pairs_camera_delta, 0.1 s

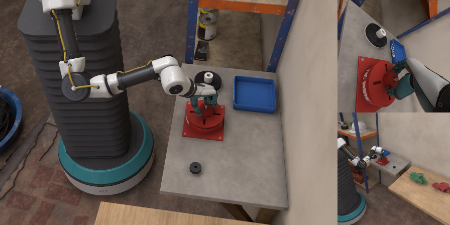R 134 -13 1256, 27 77 58, 72 -56 40, 40, tips 15 18 124, 24 74 125, 7 73 125, -10 41 58, -21 40 52. Base. Camera 1884, 1 -64 -77

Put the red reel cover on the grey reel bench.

position x=+1 y=-18 z=-21 rotation rx=+0.0 ry=+0.0 rz=-0.1 grip=-15 thumb thumb_x=+3 thumb_y=+28 thumb_z=-8 index index_x=-2 index_y=-16 index_z=-3 middle middle_x=-1 middle_y=-14 middle_z=-5 ring ring_x=+0 ring_y=+0 ring_z=+0 little little_x=+1 little_y=+0 little_z=+0 | base forward=+0 left=+0 turn_left=+0.0
